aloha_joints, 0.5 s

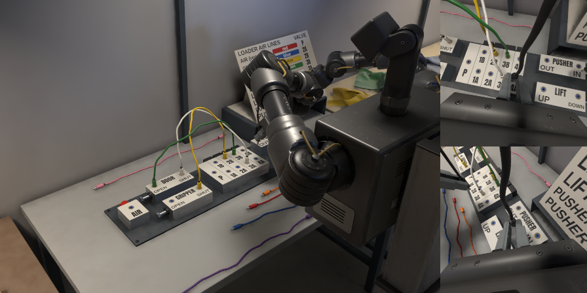R joints 95 49 -113 85 -31 27 -112, 634 -261 149, 23 66 -71, 94 -34 -1, 12. L joints 107 -24 -119 80 -74 -13 14, 571 -83 157, 60 13 -79, 3 -99 -14, 12. Torso joints 729. Base. Camera -459 921 1002, 66 -53 -53, -62 -78 0
[1.871, -0.410, -2.078, 1.402, -1.285, -0.219, 0.238, 0.11, 1.658, 0.848, -1.966, 1.480, -0.534, 0.473, -1.950, 0.11, 0.729, 0.000, 0.000, 0.000]

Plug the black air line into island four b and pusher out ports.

[1.699, -0.409, -2.093, 1.247, -1.296, -0.462, 0.331, 0.00, 1.589, 0.768, -1.957, 1.424, -0.484, 0.434, -1.938, 0.00, 0.729, 0.000, 0.000, 0.000]
